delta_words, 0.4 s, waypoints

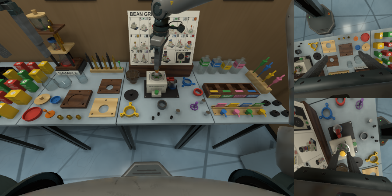R 61 366 517, 1 100 0, -39 0 -92, 32. L -411 193 342, 0 100 0, -100 0 -1, 128. Base. Camera 544, 0 79 61, 100 0 0

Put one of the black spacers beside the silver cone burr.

R right 18 up 14 near 55 ccw 25 L right 0 tipaway 0 B500500500
